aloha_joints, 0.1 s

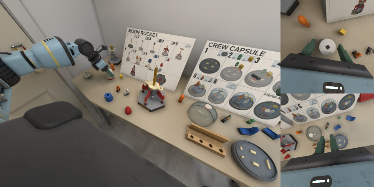R joints 144 46 -92 100 -83 93 -126, 549 -240 248, 26 0 -97, 0 -100 0, 18. L joints 112 77 -86 93 91 -62 -9, 557 482 52, 38 -16 -91, -40 -92 -1, 73. Torso joints 364. Base. Camera 197 38 442, 57 32 -75, 49 -87 0
[1.954, 1.346, -1.498, 1.621, 1.592, -1.083, -0.155, 0.66, 2.517, 0.807, -1.613, 1.750, -1.449, 1.617, -2.200, 0.16, 0.364, 0.000, 0.000, 0.000]

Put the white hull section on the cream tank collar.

[1.953, 1.345, -1.498, 1.620, 1.592, -1.083, -0.156, 0.38, 2.517, 0.807, -1.613, 1.750, -1.449, 1.617, -2.200, 0.16, 0.364, 0.000, 0.000, 0.000]
